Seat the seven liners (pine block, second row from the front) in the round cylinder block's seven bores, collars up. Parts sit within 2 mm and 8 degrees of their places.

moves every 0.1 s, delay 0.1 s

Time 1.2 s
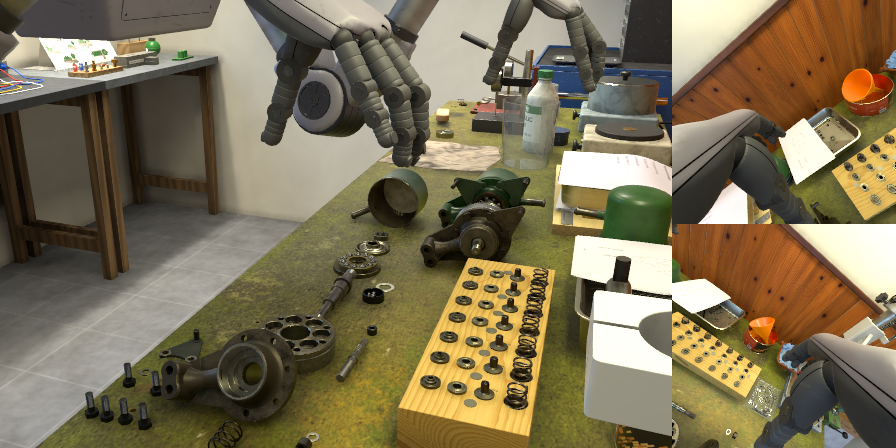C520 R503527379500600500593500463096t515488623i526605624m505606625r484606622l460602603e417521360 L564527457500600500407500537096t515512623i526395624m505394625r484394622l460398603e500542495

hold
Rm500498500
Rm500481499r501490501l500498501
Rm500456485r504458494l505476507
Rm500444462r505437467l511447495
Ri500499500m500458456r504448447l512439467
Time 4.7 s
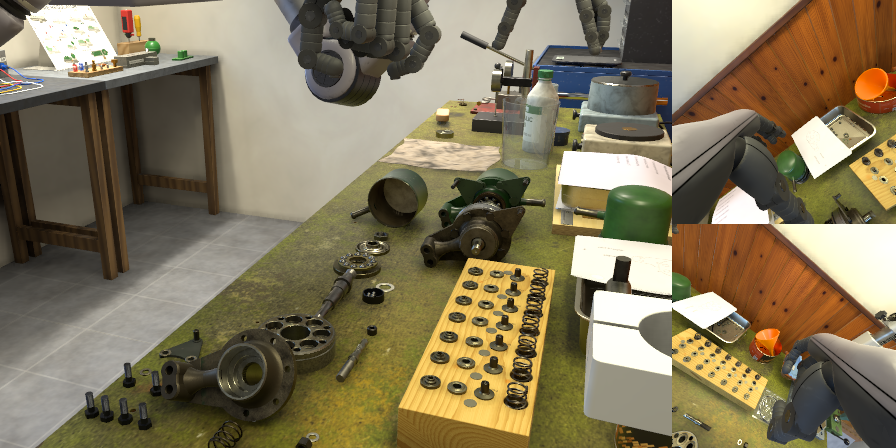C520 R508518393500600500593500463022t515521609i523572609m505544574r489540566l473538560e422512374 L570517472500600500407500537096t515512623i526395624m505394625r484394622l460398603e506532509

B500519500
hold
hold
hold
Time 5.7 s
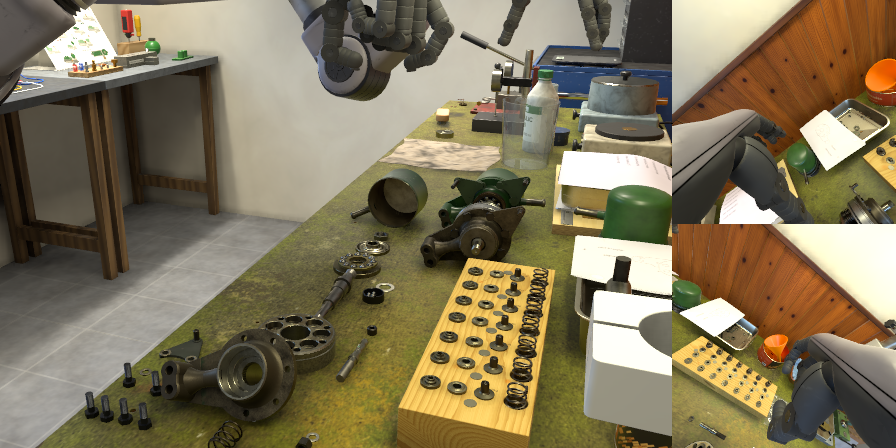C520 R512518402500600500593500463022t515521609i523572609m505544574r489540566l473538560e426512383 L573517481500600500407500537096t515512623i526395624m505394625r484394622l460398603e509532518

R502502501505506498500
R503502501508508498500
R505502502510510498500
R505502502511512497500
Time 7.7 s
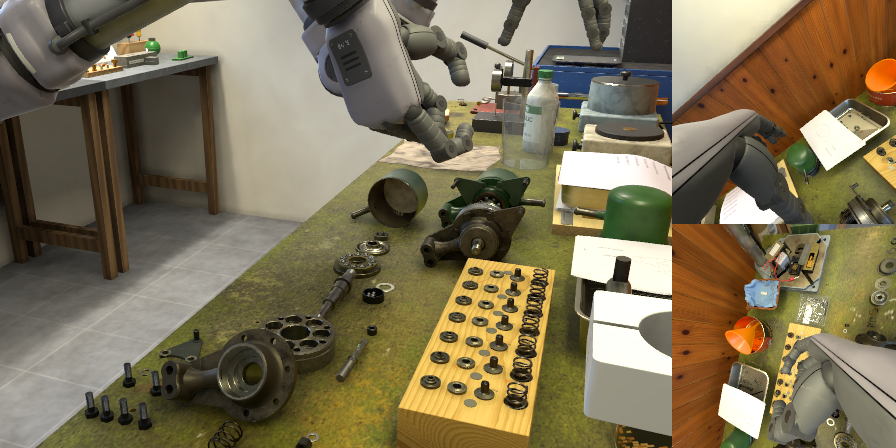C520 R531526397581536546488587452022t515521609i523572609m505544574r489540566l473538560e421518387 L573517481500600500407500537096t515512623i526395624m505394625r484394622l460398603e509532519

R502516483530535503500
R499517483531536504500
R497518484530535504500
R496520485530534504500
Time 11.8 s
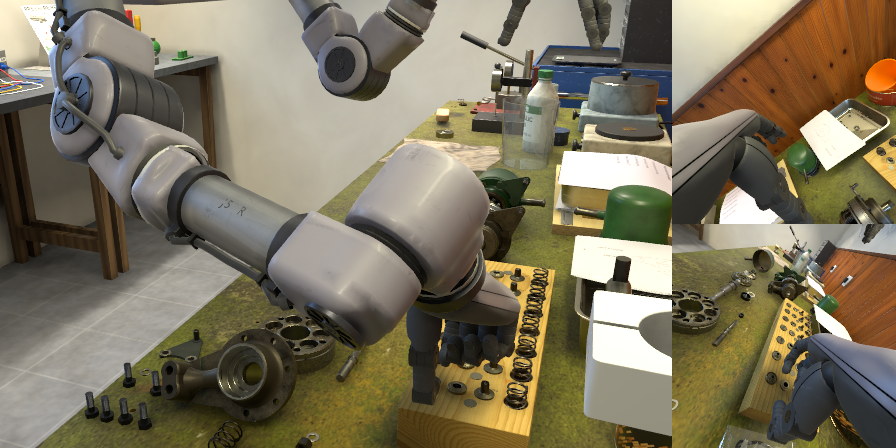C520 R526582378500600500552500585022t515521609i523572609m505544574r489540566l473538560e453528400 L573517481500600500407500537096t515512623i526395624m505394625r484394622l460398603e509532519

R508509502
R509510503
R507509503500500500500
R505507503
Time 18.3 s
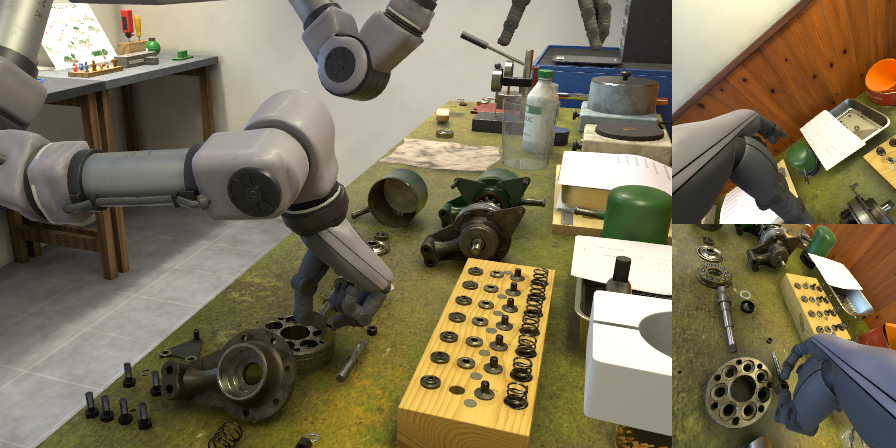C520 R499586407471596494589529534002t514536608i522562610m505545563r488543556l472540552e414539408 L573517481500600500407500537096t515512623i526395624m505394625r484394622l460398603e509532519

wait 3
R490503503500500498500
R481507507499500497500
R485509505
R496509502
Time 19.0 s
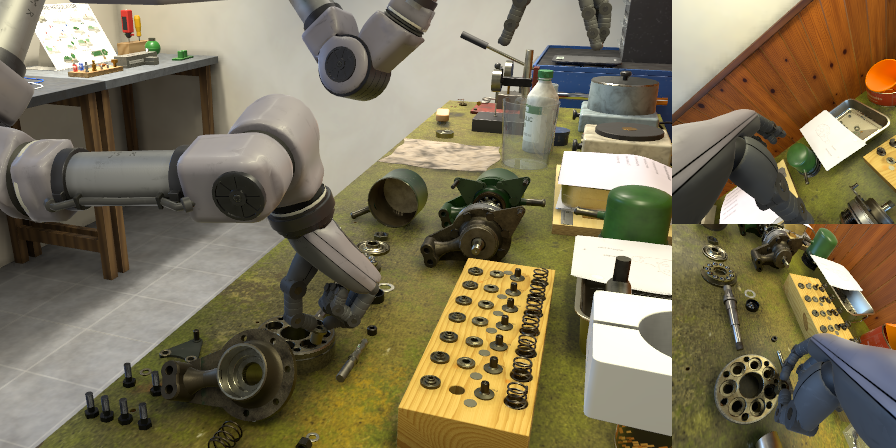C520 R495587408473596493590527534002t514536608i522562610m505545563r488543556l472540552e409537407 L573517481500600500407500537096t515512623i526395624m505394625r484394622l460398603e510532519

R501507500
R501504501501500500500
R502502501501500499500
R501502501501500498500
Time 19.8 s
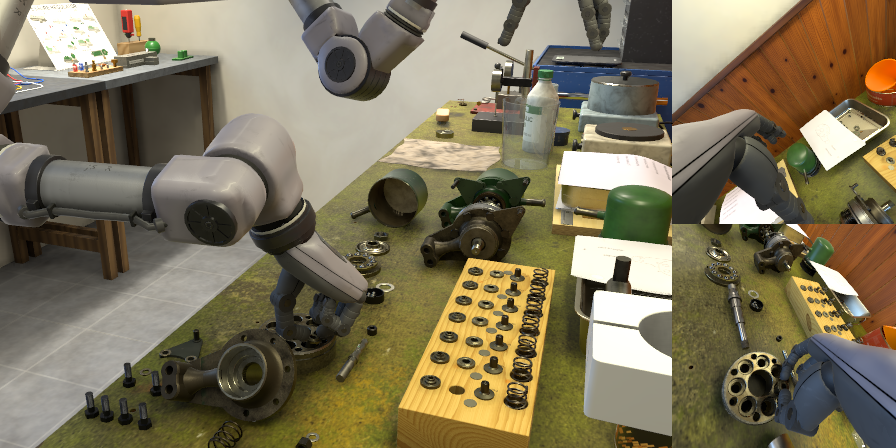C520 R495591409482598496592518534002t514536608i522562610m505545563r488543556l472540551e404535407 L573517481500600500407500537096t515512623i526395624m505394625r484394622l460398603e509532519

R496501499504500490500
R497502499503500493500
R499502499
R500502500500500500500
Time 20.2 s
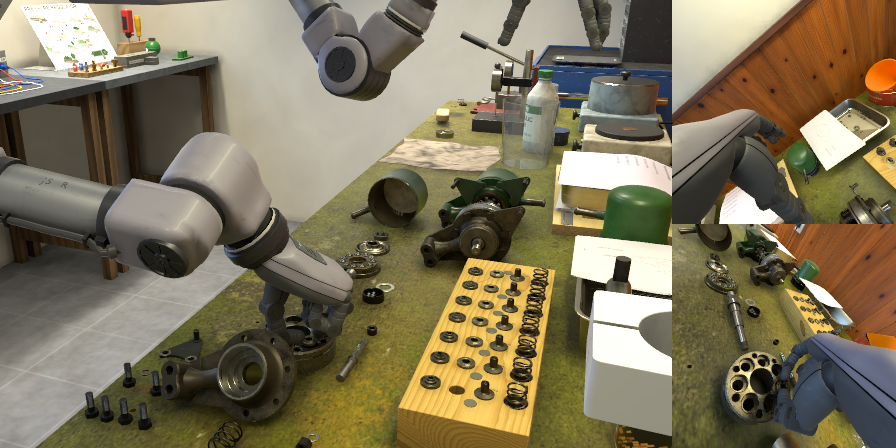C520 R494591408496600502594503535002t515536609i522562610m505545563r488543556l472540551e397531406 L573517481500600500407500537096t515512623i526395624m505394625r484394622l460398603e509532519

hold
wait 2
Rt502507497i499493497
R500501500t500501500i500499500
Rt500499500i500501500
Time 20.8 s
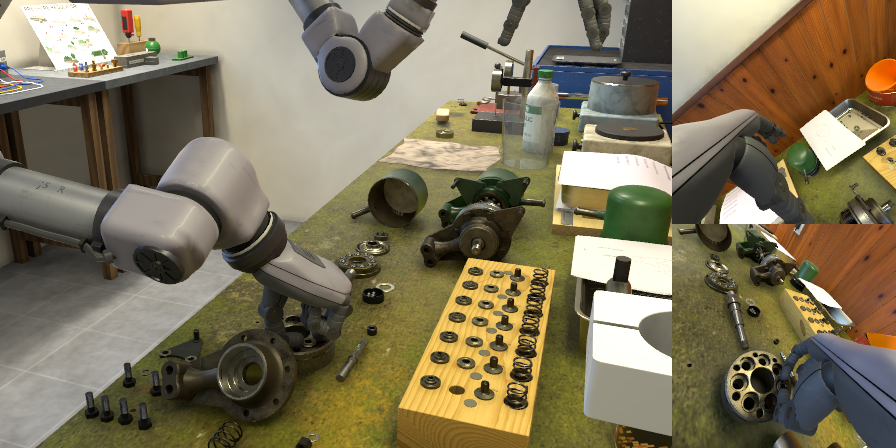C520 R494592408496600502594503535003t515536609i522562610m505545563r488543556l472540551e397531406 L573517481500600500407500537096t515512623i526395624m505394625r484394622l460398603e509532519

Rt500499500
Rt500498500i500502500
Ri500502500
hold
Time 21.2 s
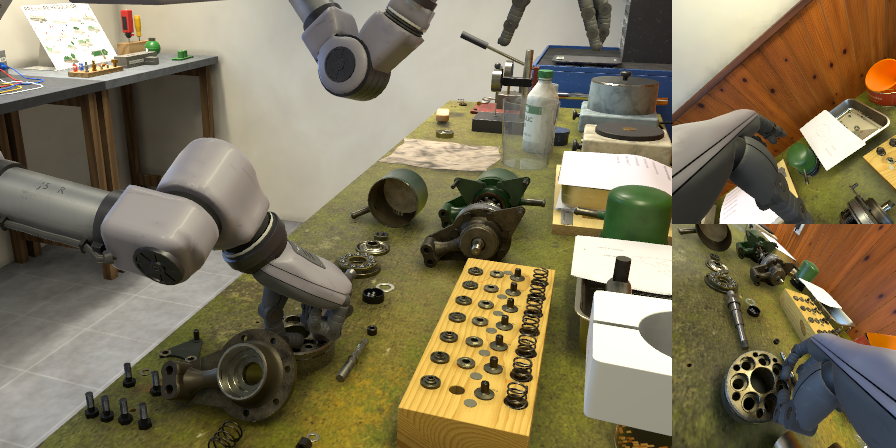C520 R494592408496600502594503535005t515534609i522563609m505545563r488543556l472540551e397531406 L573517481500600500407500537096t515512623i526395624m505394625r484394622l460398603e509532519

R500497500t500495500i500505500
R501492499t500488500i501509500m500499504r500498504l500499503
R505484496499495500500t500487500i501510500m500500506r500499505l500499504
R511477492499487499500i500505500m500500506r500499505l500499504
R522475485500483499500t500496500i500501500m500500506r500499505l500499505
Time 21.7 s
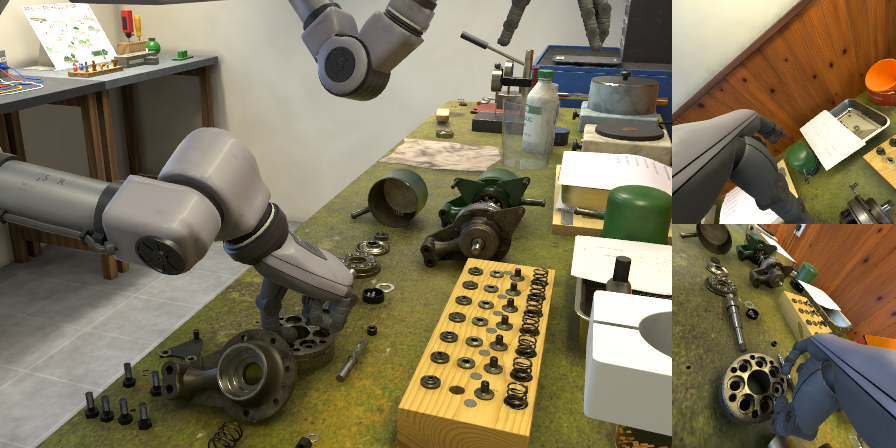C520 R495588408496600501593503538018t515524609i523571609m505544567r488542559l472539553e398530404 L573517481500600500407500537096t515512623i526395624m505394625r484394622l460398603e509532519

R532479478500483499500m500499505r500499505
R539485475500483499500i500499500r500499504l500499504
R542491473500482499500m500500502
R543499475500483499500
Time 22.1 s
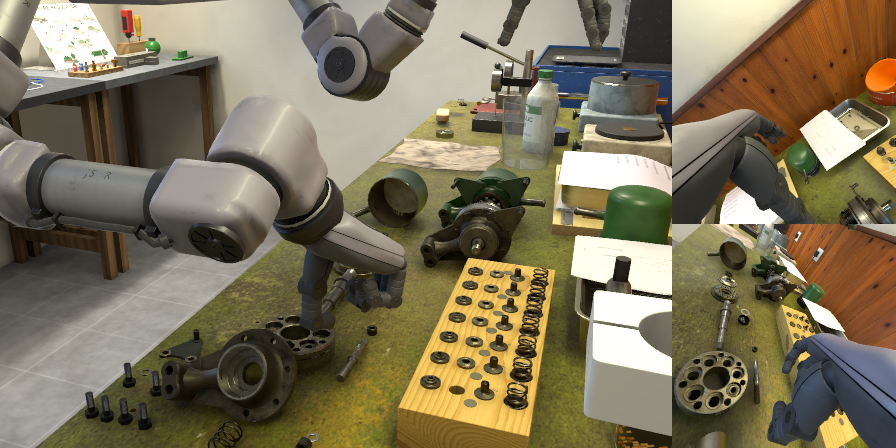C520 R508579399498600500580501560022t515520609i523572609m505543573r489541565l473538558e416534402 L573517481500600500407500537096t515512623i526395624m505394625r484394622l460398603e509532518

R544506477500483499500
R539510484499484499500
R529512491499485499500
R517512497499489500500
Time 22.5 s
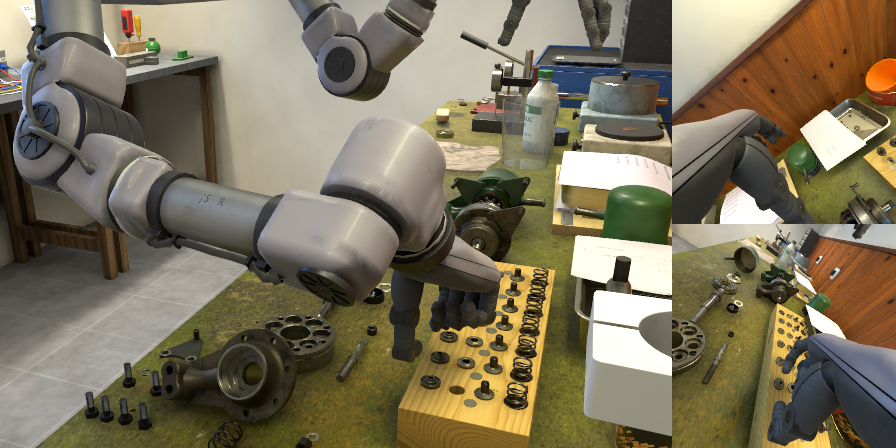C520 R527581389500600501560499580022t515520609i523572609m505544574r489540566l473538559e450533404 L573517481500600500407500537096t515512623i526395624m505394625r484394622l460398603e509532518

R510508500499494500500
R504504500499498500500
R501502500
hold
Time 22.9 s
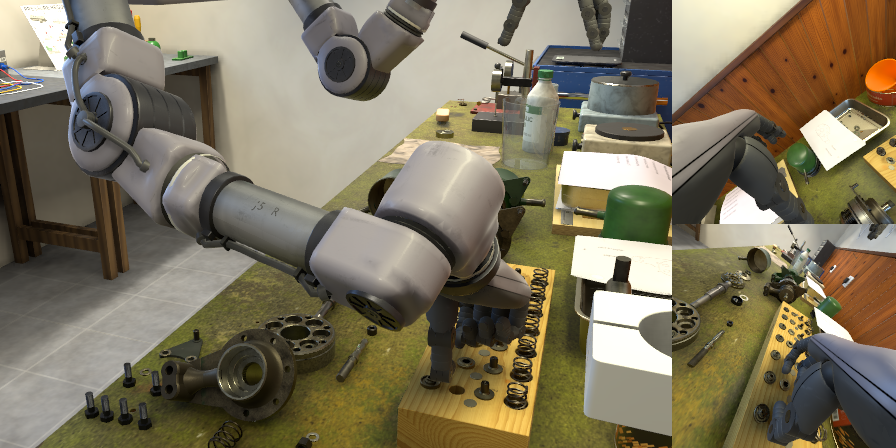C520 R531584389500600501552500585022t515520609i523572609m505544574r489540566l473538559e455532405 L573517481500600500407500537096t515512623i526395624m505394625r484394622l460398603e509532518

hold
hold
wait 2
R504504501
R508508502
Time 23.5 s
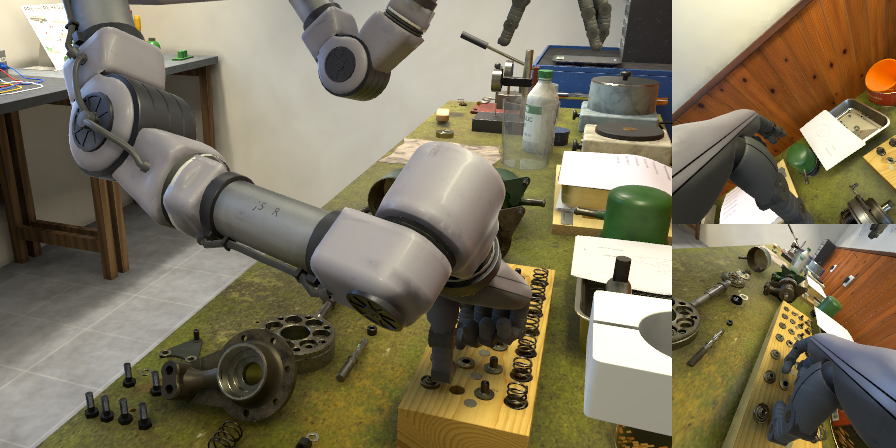C520 R531585389500600500553500585022t515520609i523572609m505544574r489540566l473538559e454532405 L573517481500600500407500537096t515512623i526395624m505394625r484394622l460398603e509532519

R507507503
R503505502
hold
Rt500501500
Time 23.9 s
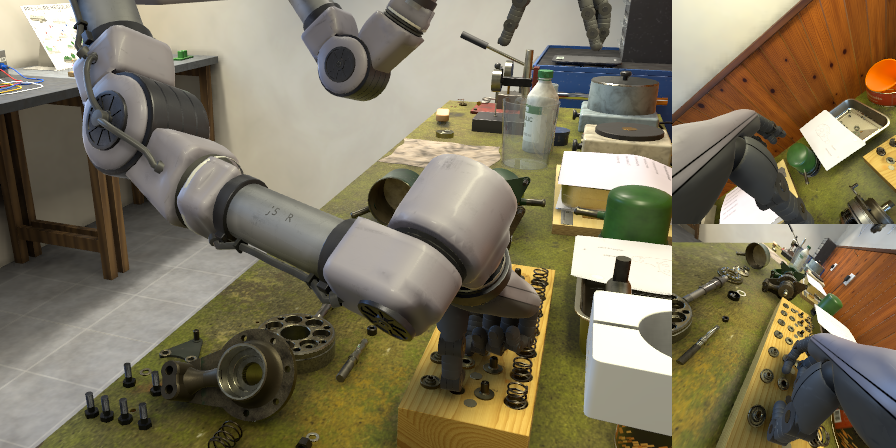C520 R534587390500600500553500585022t515520608i523572609m505544574r489540566l473538559e457532406 L573517481500600500407500537096t515512623i526395624m505394625r484394622l460398603e509532519

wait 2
Rt500503500i500497500
Rt500505500i499496500
hold
Ri499496501
Ri499496501
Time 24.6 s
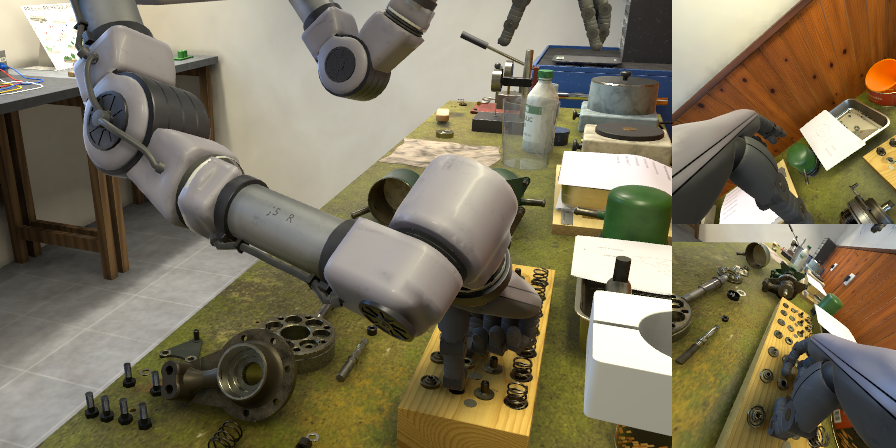C520 R534587390500600500553500585016t515525608i523568609m505544574r489540566l473538559e457532406 L573517481500600500407500537096t515512623i526395624m505394625r484394622l460398603e509532519

Ri499496501
Rt500502500i499495500
Rt500503500i499495500
Rt500504500i500501500
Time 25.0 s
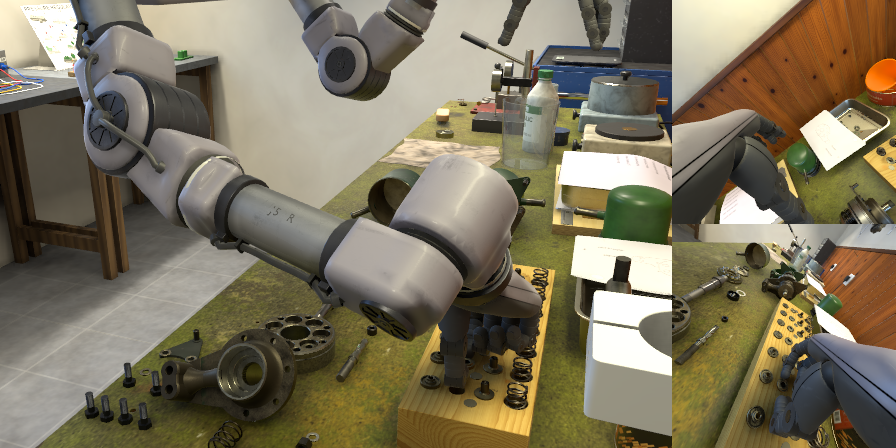C520 R534587390500600500553500585012t515527608i522563609m505544574r489540566l473538559e457532406 L573517481500600500407500537096t515512623i526395624m505394625r484394622l460398603e509532519

Ri500501500
Rt500503500
Rt500503501
Rt500503501
Rt500503500
Rt500503500
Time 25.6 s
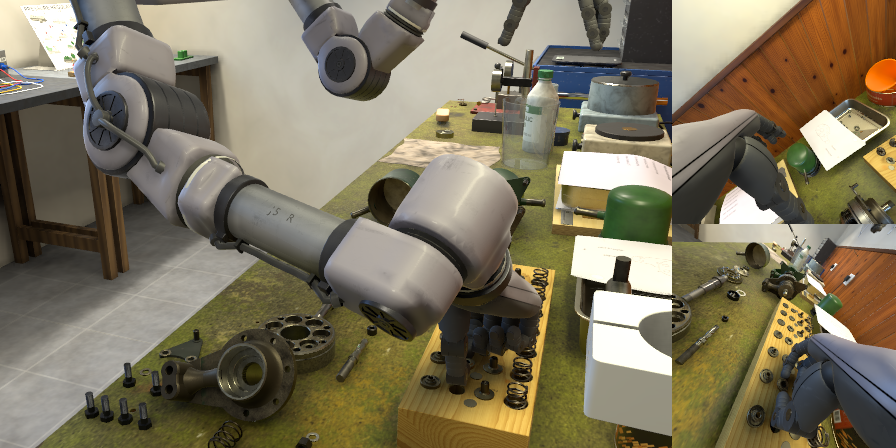C520 R534587390500600500553500585007t516532608i522564609m505544574r489540566l473538559e457532406 L573517481500600500407500537096t515512623i526395624m505394625r484394622l460398603e509532519

hold
hold
Rt500502500
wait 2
Rt500502501
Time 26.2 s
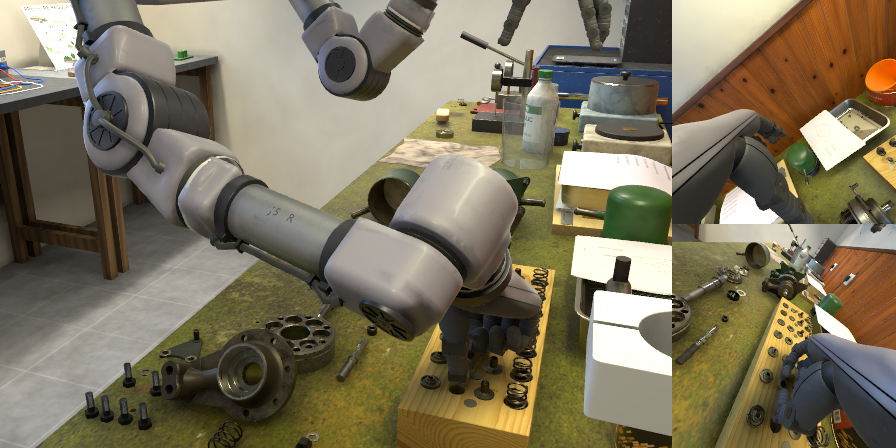C520 R534587390500600500553500585003t516536608i522564609m505544574r489540566l473538559e457532406 L573517481500600500407500537096t515512623i526395624m505394625r484394622l460398603e509532519

hold
Rt500498500
Rt500501498i499496498m500500499r500500499l500500499
Rm500500498r500500498l500500498
Ri500496499m500500497r500500497
Ri500497500m500500497l500500498
hold
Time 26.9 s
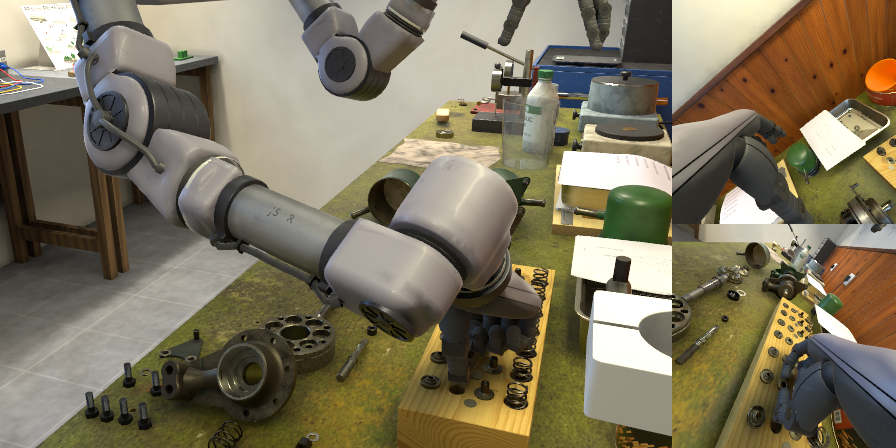C520 R534587390500600500553500585003t515536607i522563608m505544572r489540564l473538558e457532406 L573517481500600500407500537096t515512623i526395624m505394625r484394622l460398603e509532519

R499501499
R499500500t501502500
R500497501i500497499
R500492501r500500499
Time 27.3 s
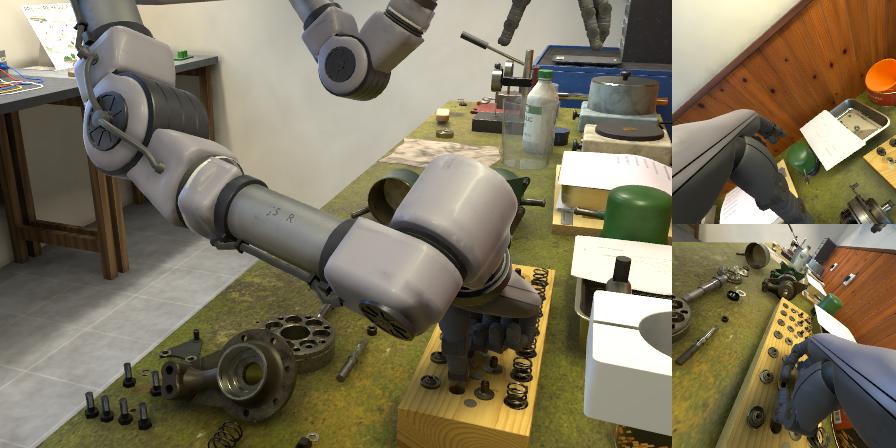C520 R534587390500600500553500585002t515536607i522563609m505544570r489540563l473538557e457532406 L573517481500600500407500537096t515512623i526395624m505394625r484394622l460398603e509532519

R501487500t501503499i500496498m500500499l500500499
R495485503499502501500t500504498
R487484508497507503500t500505498i499495498m500500498r500501499
R476487514496510505500l500501499
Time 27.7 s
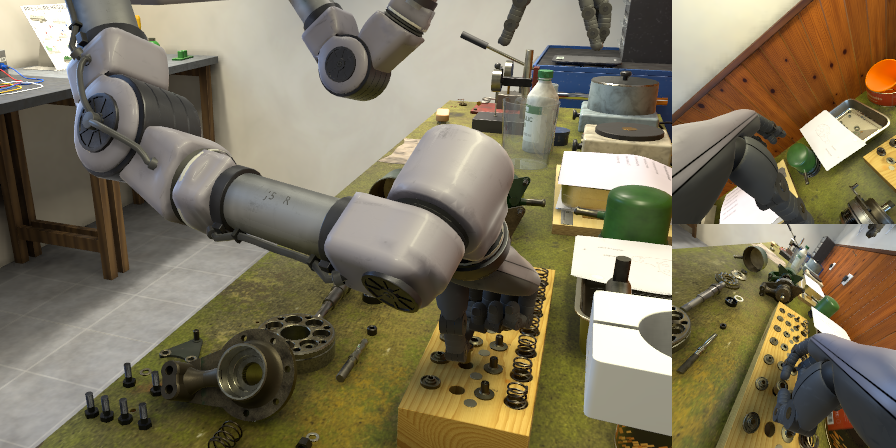C520 R532581391498600499555502584002t516536608i522562609m505544569r489540562l473538556e455533406 L573517481500600500407500537096t515512623i526395624m505394625r484394622l460398603e509532519

R467491518496511506500t501506498i499494498r500501498
R462495522496512507500t501507497i499493497m500500499l500501499
R460498523495512507500t501508496m500500498l500500499
R461502522495512506500t502509496i500492496r500500499l500500498
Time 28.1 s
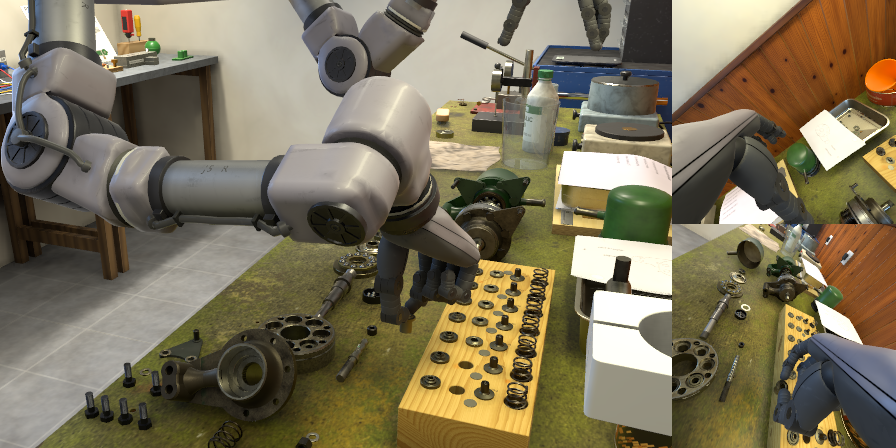C520 R517578399488599492568514572002t515536608i522562609m505544568r488542560l473539555e438538406 L573517481500600500407500537096t515512623i526395624m505394625r484394622l460398603e510532519

R461506522496512506500
R469510519497511506500t502510495i499490495m500501499r500500498
R480515513497510506500
R491516507497509505500t502512494i499489494m500501498r500501498l500501499
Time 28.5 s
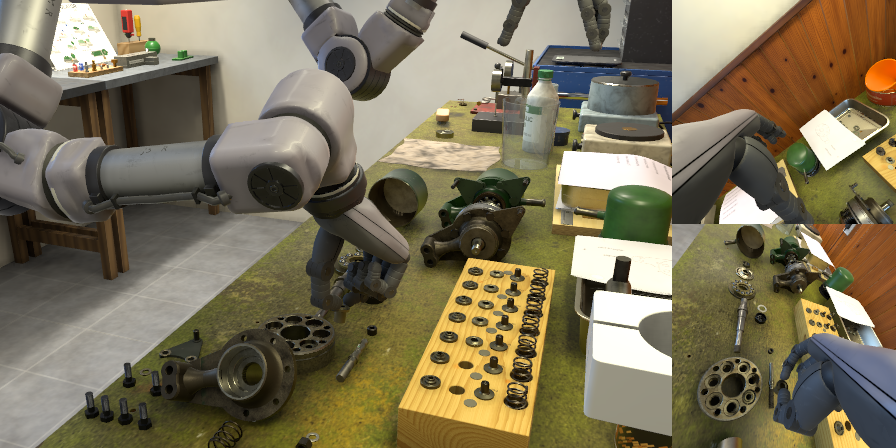C520 R502581407478597488577524558002t515536608i522562609m505544566r488542558l473539553e420539407 L573517481500600500407500537096t515512623i526395624m505394625r484394622l460398603e510532519

R499513502498506503500
R502507500
R502503500t502513493i499488493m500500499r500501499l500501499
hold
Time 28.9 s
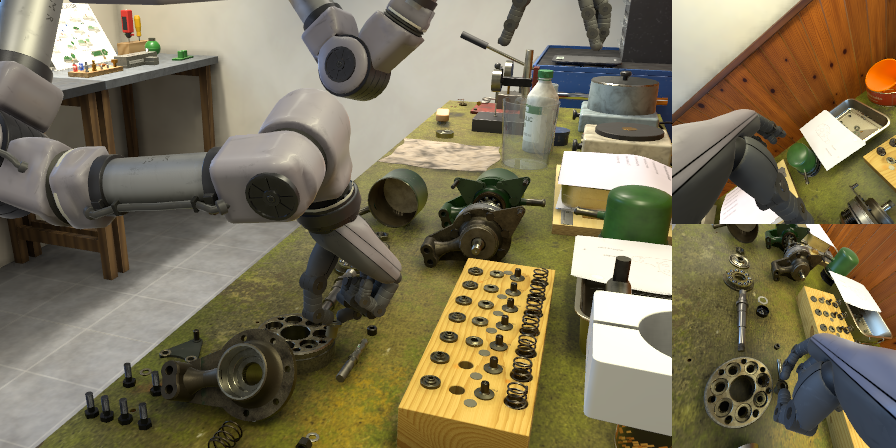C520 R501586409474596488580529552003t515536608i522562609m505545564r488543557l472540552e418541410 L573517481500600500407500537096t515512623i526395624m505394625r484394622l460398603e509532519

hold
R500500499
hold
hold
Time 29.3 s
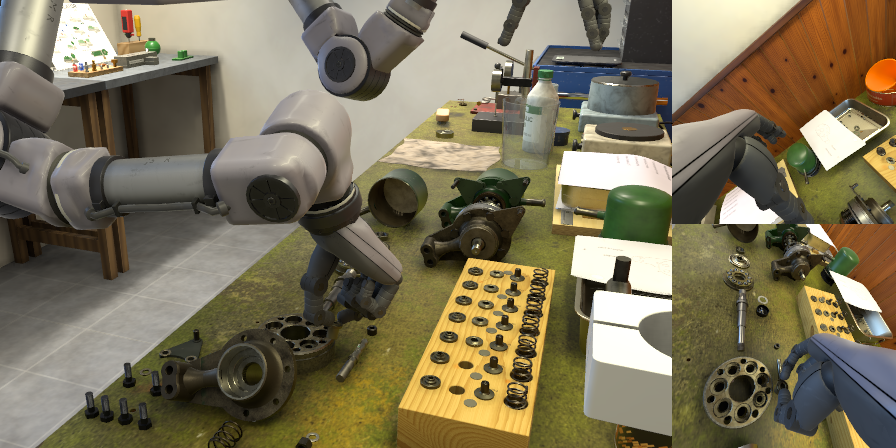C520 R501586408474596488580529552002t515536608i522562609m505545564r488543556l472541551e419541410 L573517481500600500407500537096t515512623i526395624m505394625r484394622l460398603e509532519

hold
R494503510504502502500
R489506518507503504500
R491509514506502503500
R497509504
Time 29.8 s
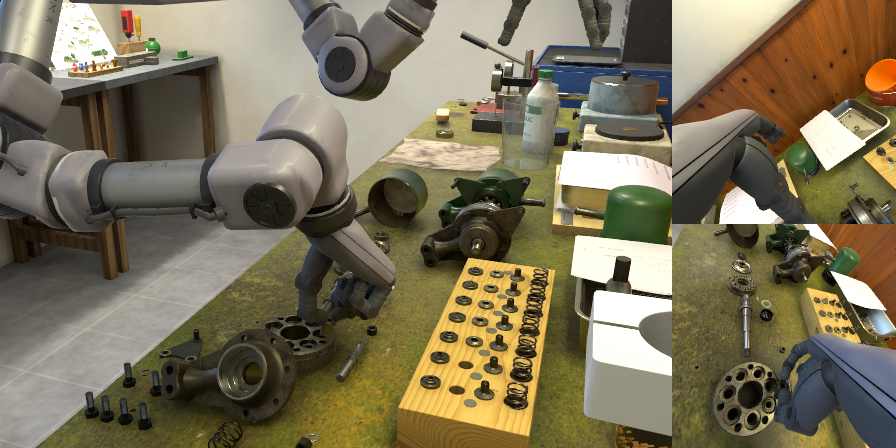C520 R499587413471595493581528552002t515536608i522562609m505545564r488543556l472541551e417542411 L573517481500600500407500537096t515512623i526395624m505394625r484394622l460398603e509532519

R500507500
R501504501
R502502501500500499500
R502502501501500498500
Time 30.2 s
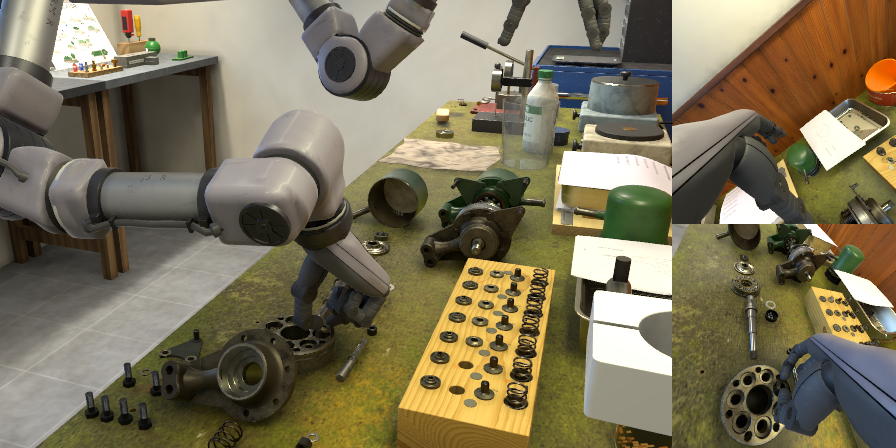C520 R498590414470595496581528552003t515536608i522562609m505545564r488543556l472541551e417543413 L573517481500600500407500537096t515512623i526395624m505394625r484394622l460398603e509532519

R500501500503500495500
R498501499505500491500
R497501498507500490500
R497501498507500490500
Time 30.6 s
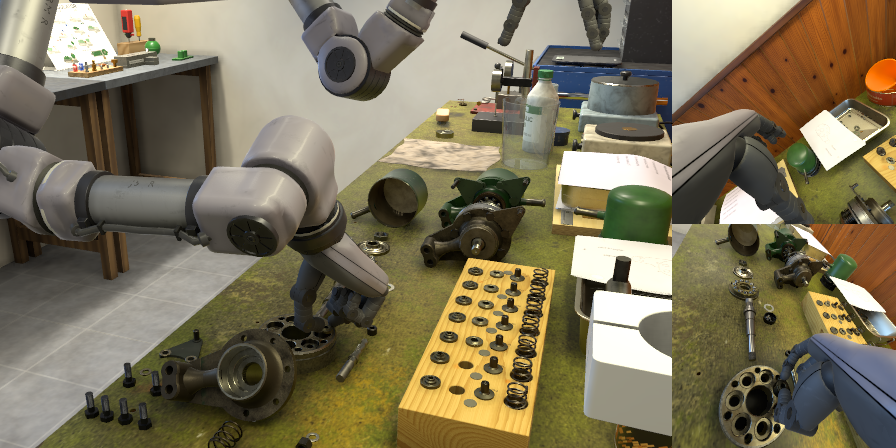C520 R498591414477597500583519553003t515536608i522562609m505545564r488543556l472541551e413541412 L573517481500600500407500537096t515512623i526395624m505394625r484394622l460398603e509532519

R497501498506500491500
R497502498504500493500
hold
R499502500
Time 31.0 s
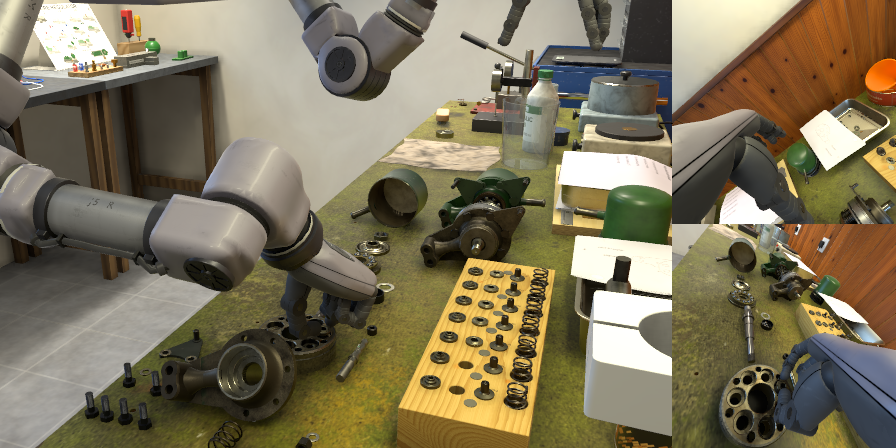C520 R498591414490599508584504554002t515536608i522562609m505545564r488543556l472541551e407538410 L573517481500600500407500537096t515512623i526395624m505394625r484394622l460398603e509532519

hold
R500501500t504513493m500500499
hold
hold
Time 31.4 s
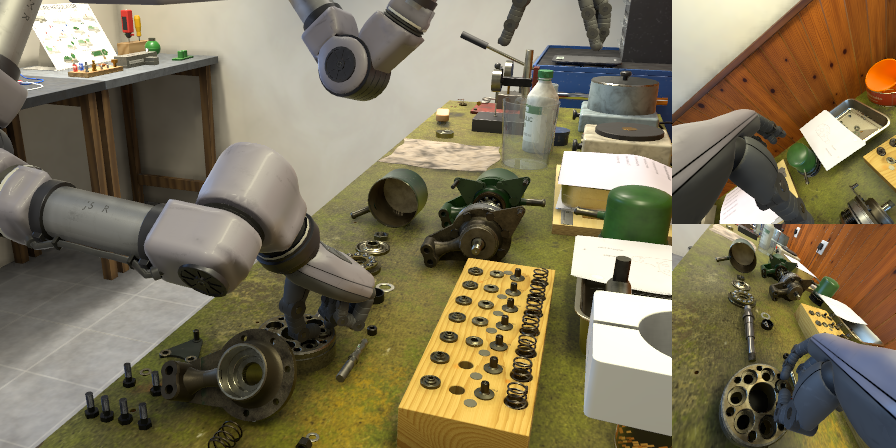C520 R498592414491599508584503554003t515536608i522562609m505545563r488543556l472541551e407538410 L573517481500600500407500537096t515512623i526395624m505394625r484394622l460398603e509532519

Rt502510495i499490495
R500501500t501503499i500497499
Rt499500500i500501500
Rt500499500
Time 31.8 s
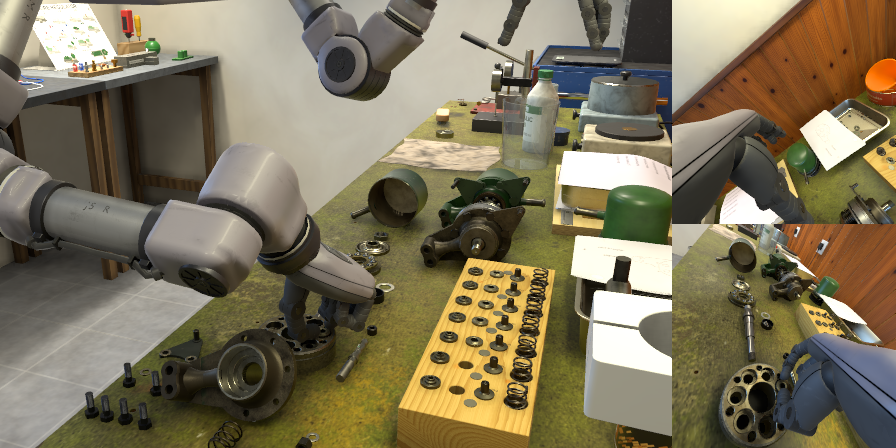C520 R498592414491599508584503554003t515536608i522562609m505545563r488543556l472541551e407539410 L573517481500600500407500537096t515512623i526395624m505394625r484394622l460398603e509532519

Ri500502500
Rt500495500i500503500m500499503r500499502l500499502
Rt500497500i500501500m500499506r500498504l500499504
R500496500t500494500i500503500r500498504l500498504
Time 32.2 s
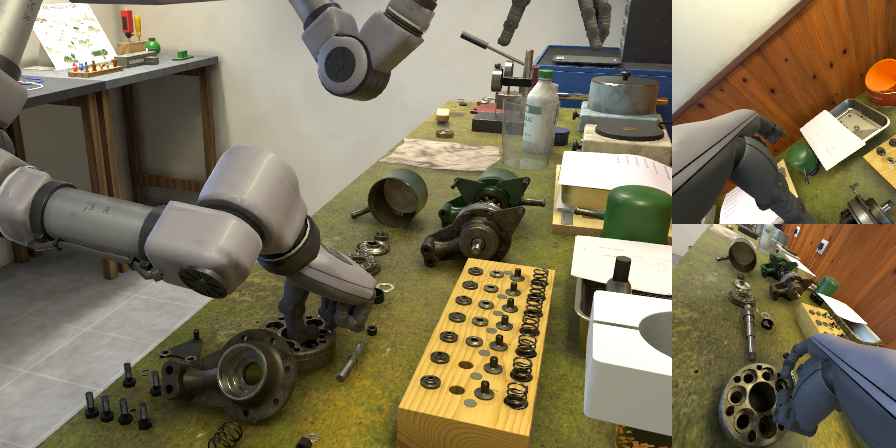C520 R498592414491599508584503554005t515534608i522564609m505545563r488543556l472540552e407539410 L573517481500600500407500537096t515512623i526395624m505394625r484394622l460398603e509532519

R501492500t500492501i500506500m500500505r500499505l500499504
R505484497499497500500t500489501i501509500m500500505r500499505l500499503
R511476494499492498500t500492501i501506500l500499503
R522474488499488497500t500495499i500502500m500500503r500499503
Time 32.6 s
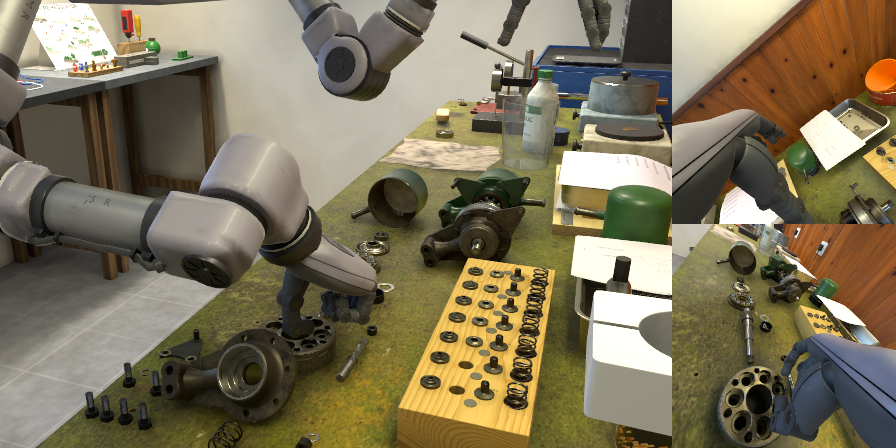C520 R499588413491599508583504555016t515525609i523570609m505544570r489541562l473539557e408538409 L573517481500600500407500537096t515512623i526395624m505394625r484394622l460398603e509532519

R532478483499487497500m500500502l500499502
R540485482498488497500
R542492481498489497500r500500501
R544500481498488497500
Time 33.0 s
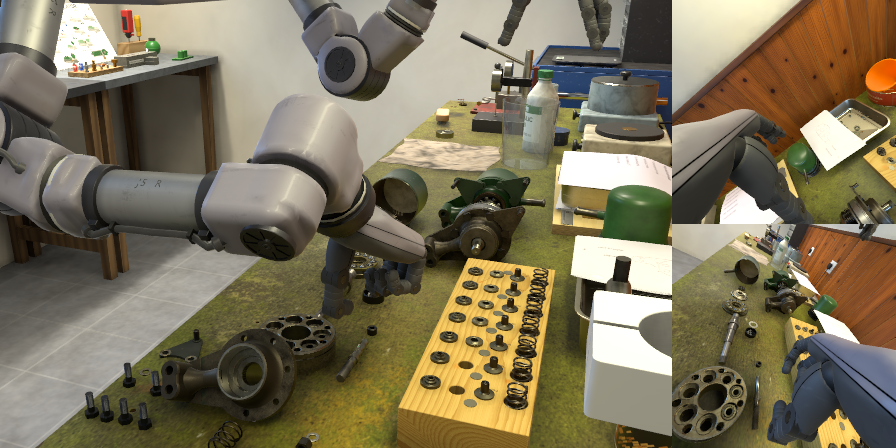C520 R511579406494600504572501569022t515521608i523572609m505544574r489540565l473537559e424539406 L573517481500600500407500537096t515512623i526395624m505394625r484394622l460398603e509532518

R543506483498488497500
R537510489498489497500
R528512494498490498500
R517511498498493498500
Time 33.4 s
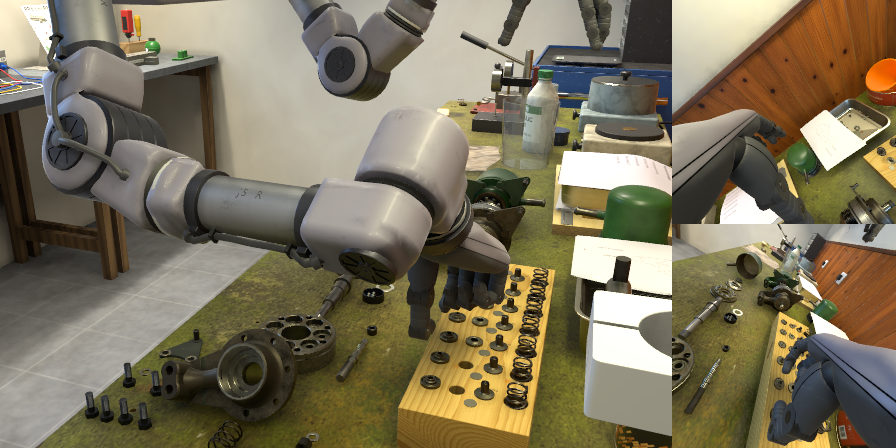C520 R531581399498600501557500582022t515521608i523572609m505544574r489540566l473537559e452537409 L573517481500600500407500537096t515512623i526395624m505394625r484394622l460398603e509532518

R510507501499496498500
R504505501
hold
R500500500499500500500
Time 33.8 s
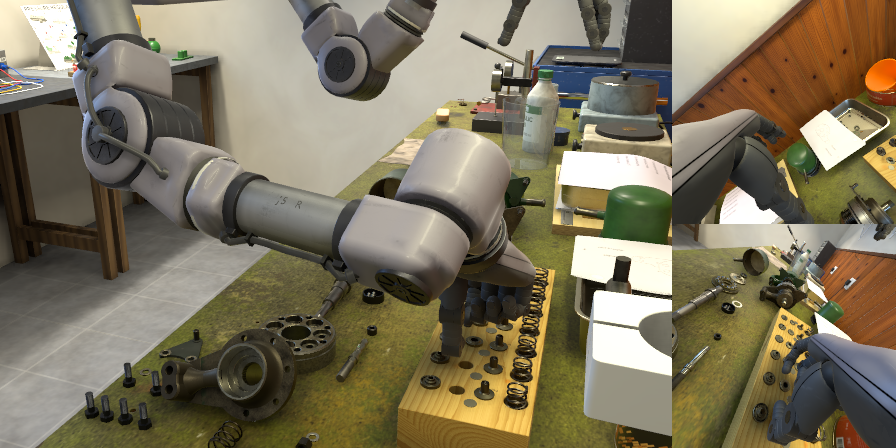C520 R535584399500600501552499585022t515521608i523572609m505544574r489540566l473537559e455536410 L573517481500600500407500537096t515512623i526395624m505394625r484394622l460398603e509532518

R500500500
hold
hold
hold
R504504501
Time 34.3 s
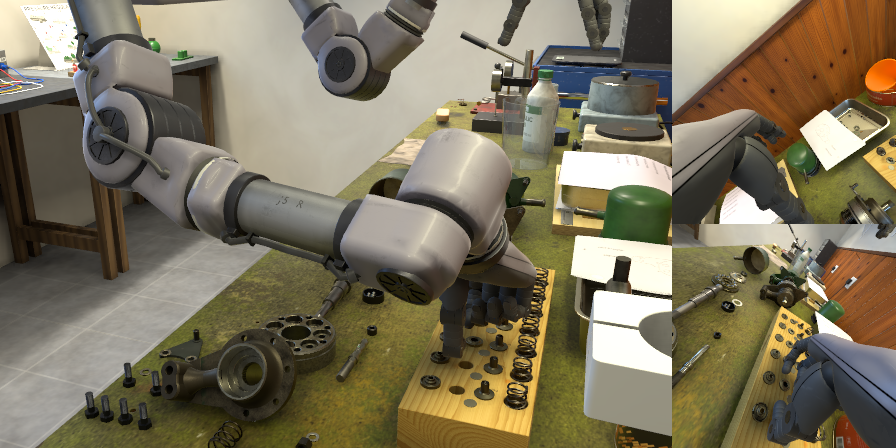C520 R535584399500600500552500585022t515521608i523572609m505544574r489540566l473537559e455536410 L573517481500600500407500537096t515512623i526395624m505394625r484394622l460398603e509532519

R507508502
R506507503
R502505501
hold
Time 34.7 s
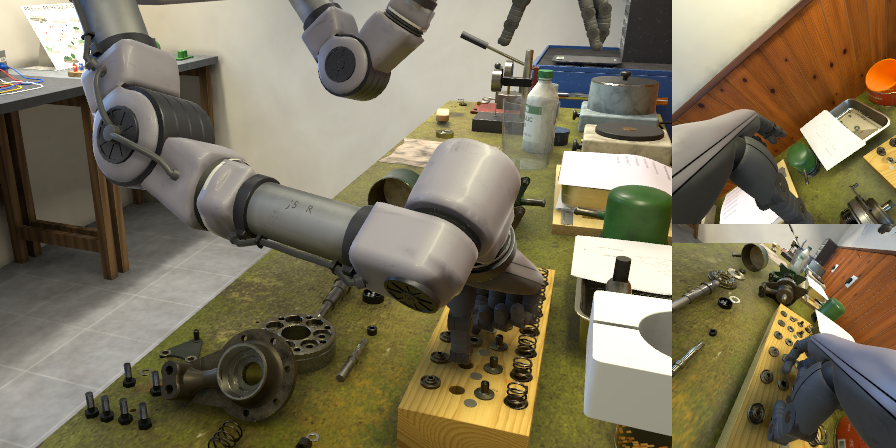C520 R537587400500600500552500585022t515521608i523572609m505544574r489540566l473537559e458536411 L573517481500600500407500537096t515512623i526395624m505394625r484394622l460398603e509532519

R500501500
R500501500i500500501
hold
Rt500502501i500499501
Rt500505501i499496501
hold
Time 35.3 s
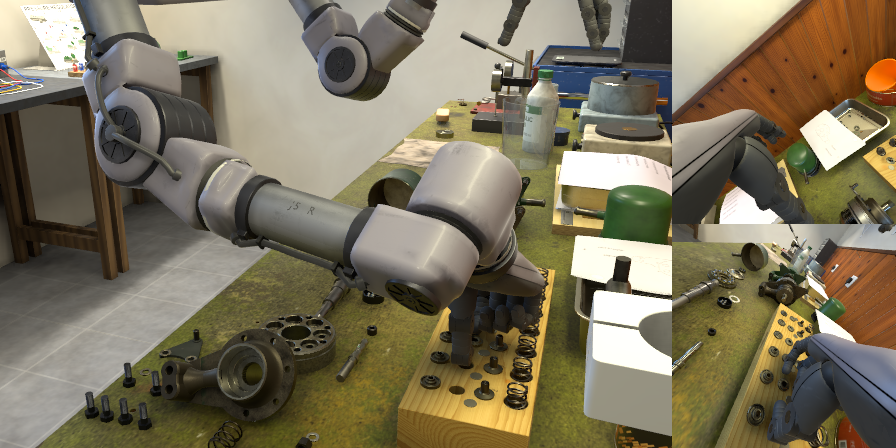C520 R538587400500600500552500585021t515521608i523571609m505544574r489540566l473537559e458536411 L573517481500600500407500537096t515512623i526395624m505394625r484394622l460398603e509532519

Ri499495500
Rt500502500i499495500
Ri499495500
Rt500502500i499495500
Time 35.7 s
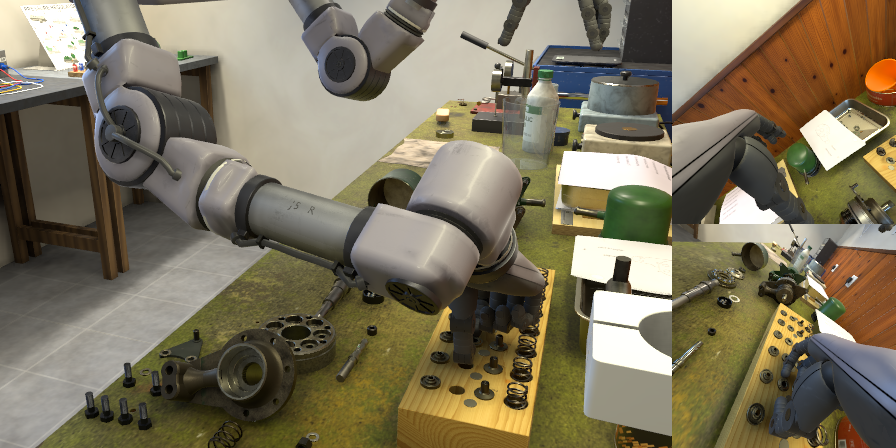C520 R538587400500600500552500585014t515525608i523565609m505544574r489540566l473537559e458536411 L573517481500600500407500537096t515512623i526395624m505394625r484394622l460398603e509532519

Rt500503500i500501500
Rt500503500i500501500
Rt500504500
hold
Rt500503500
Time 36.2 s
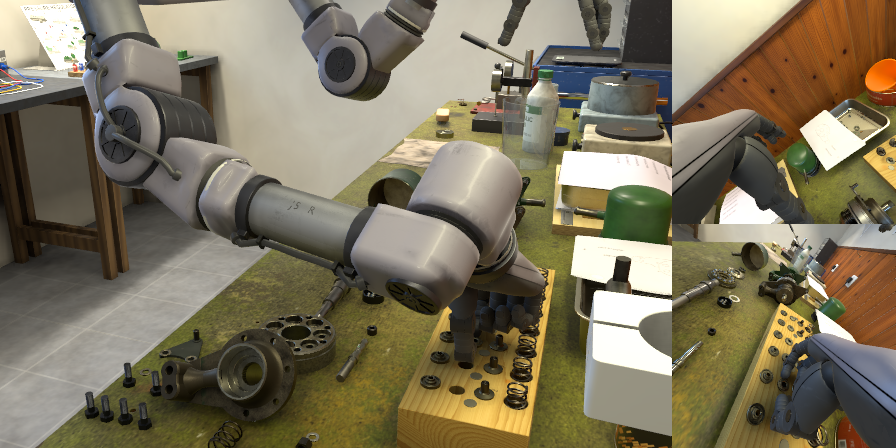C520 R538587400500600500552500585010t515529608i522564609m505544574r489540566l473537559e458536411 L573517481500600500407500537096t515512623i526395624m505394625r484394622l460398603e509532519

Rt500503500
hold
Rt500502500
Rt500502500
hold
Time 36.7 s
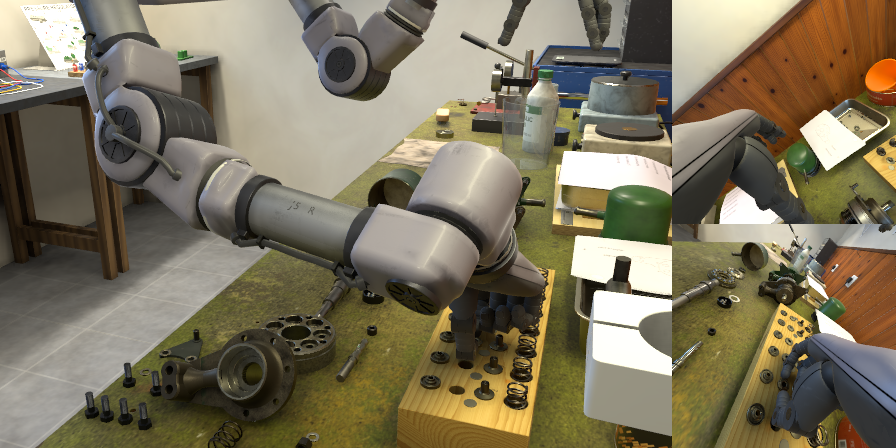C520 R538587400500600500552500585006t515533608i522564609m505544574r489540566l473537559e458536411 L573517481500600500407500537096t515512623i526395624m505394625r484394622l460398603e509532519

Rt500502500
Rt500502500
hold
Rt500502500
hold
Rt500502500
Rt500499500i500498500
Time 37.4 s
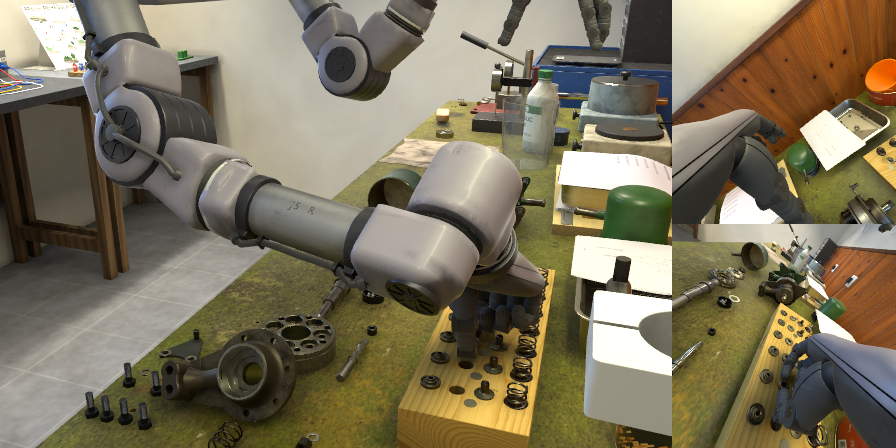C520 R538587400500600500552500585003t515536608i522564609m505544574r489540566l473537559e458536411 L573517481500600500407500537096t515512623i526395624m505394625r484394622l460398603e509532519

Rt501501499i500496499m500500498r500500498l500500499
Rm500500497r500500497l500500498
Rt501502499
Rt500502499m500500498r500501498l500501498
hold
Rm500500499
